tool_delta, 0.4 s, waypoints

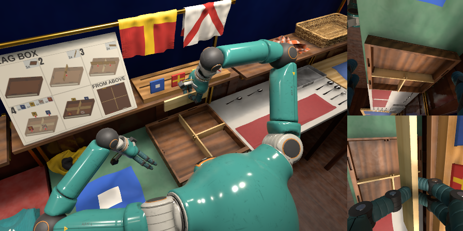R 76 574 669, -19 92 33, -42 -38 82, 1, tips 0 0 139, 12 19 145, -12 19 145. L -121 771 533, 36 86 36, -65 -5 76, 126, tips 0 75 145, 12 -74 147, -12 -74 147. Base. Camera 1795, 1 71 70, 100 -2 0

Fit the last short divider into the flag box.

R487434647499500498499t500512493i500484494m500483493 L500500500i500500500m500500500 B500500500
